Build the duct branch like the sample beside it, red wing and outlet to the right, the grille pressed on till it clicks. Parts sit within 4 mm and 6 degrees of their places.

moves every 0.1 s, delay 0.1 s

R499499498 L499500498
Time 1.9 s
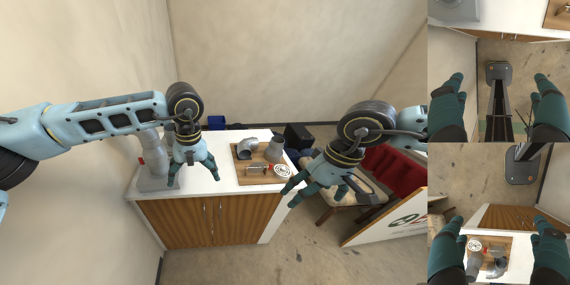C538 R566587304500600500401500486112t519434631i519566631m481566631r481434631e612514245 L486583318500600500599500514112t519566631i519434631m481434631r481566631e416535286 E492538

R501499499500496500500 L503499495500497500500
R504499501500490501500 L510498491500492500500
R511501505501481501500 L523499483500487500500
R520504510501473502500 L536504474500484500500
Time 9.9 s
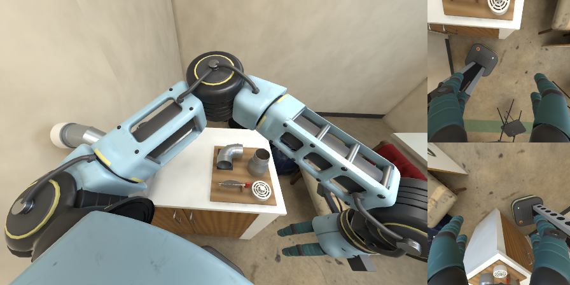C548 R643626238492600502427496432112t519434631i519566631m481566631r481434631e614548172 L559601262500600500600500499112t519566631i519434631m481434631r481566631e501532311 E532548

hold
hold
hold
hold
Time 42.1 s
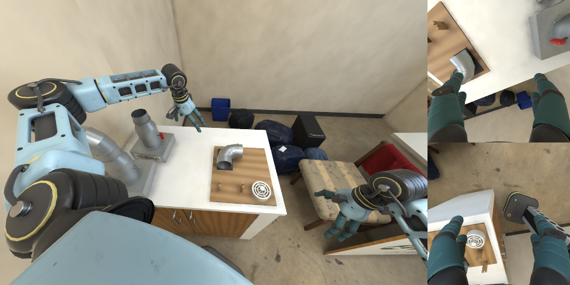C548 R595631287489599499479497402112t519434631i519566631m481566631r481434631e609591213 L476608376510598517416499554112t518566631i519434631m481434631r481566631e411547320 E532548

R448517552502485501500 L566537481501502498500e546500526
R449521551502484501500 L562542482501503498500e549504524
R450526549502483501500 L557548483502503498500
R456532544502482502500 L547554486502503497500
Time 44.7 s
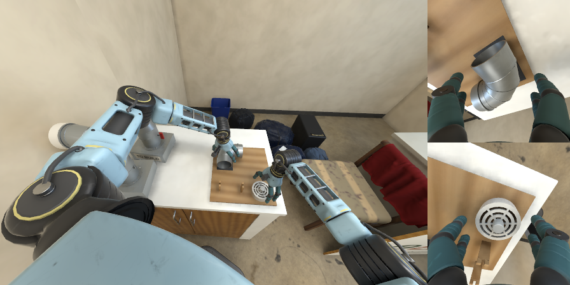C548 R560663322488599496527499404104t519440631i519560631m481560631r481440631e581594250 L517652367515597520419501559112t518566631i519434631m481434631r481566631e447559334 E532548

R498515497t500513502i500480503m500480503r500520503 L504524503
R499507498501500500500t500501500i500498500m500498500r500502500 L503519502
R500501498t500516501i500476501m500476501r500524501 L502512501
Rt500495499i500507498m500507498r500493498
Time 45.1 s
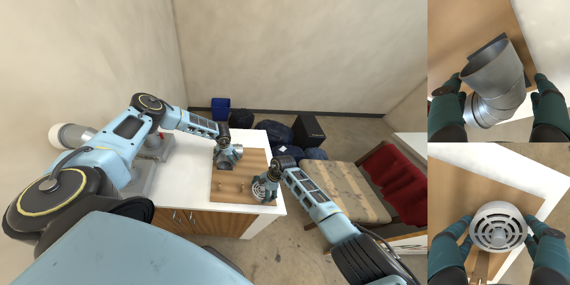C548 R559670322488599496527500404084t519449633i519549633m481550633r481450633e578595250 L518662369515597520419501559112t518566631i519434631m481434631r481566631e452564333 E532548

Ri500508498m500508498
Rt500505500i500493500m500493500r500507500 Lt500495500i500505500m500505500r500495500
Rt500531497i500456494m500456494r500545494
Rt500550489i500430475m500430475r500570475 Lt500496500m500505500r500495500
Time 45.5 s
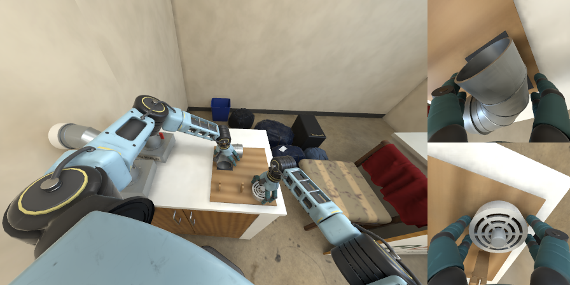C548 R559670322488599497527500404089t519448632i519552632m481552632r481447632e578595250 L518663369515597520419501559112t518565631i519435631m481435631r481565631e453565333 E532548

Rt500508500i500484500m500485500r500515500 Lt500496500i500504500m500505500r500496500
Rt499528496i500452489m500453489r500545490 Lt500496500i500504500m500505500r500496500
Rt499547487i500430467m500431467r500568469 Lt500496500i500504500m500505500r500496500
Rt499551484i500427462m500428462r500572463 Lt500496500i500504500m500505500r500496500
Rm500429463 Lt500496500i500504500m500504500r500496500
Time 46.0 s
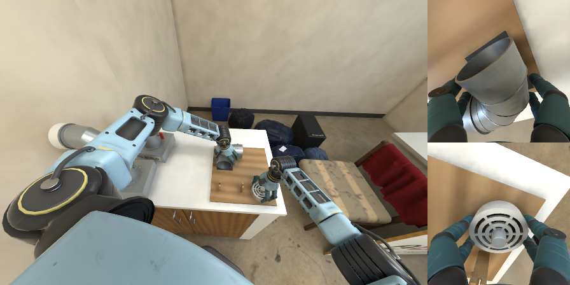C548 R559670322488599497527500404077t519454631i519547632m481546632r481454632e578595250 L518663369515597520419501559098t518557631i519443632m481444631r481557631e453565333 E532548

Rr500571464 Lt500496500i500504500m500504500r500496500
Lt500496500i500504500m500504500r500496500
Lt500496500i500504500m500504500r500501500
Lt500496500i500499500m500504500
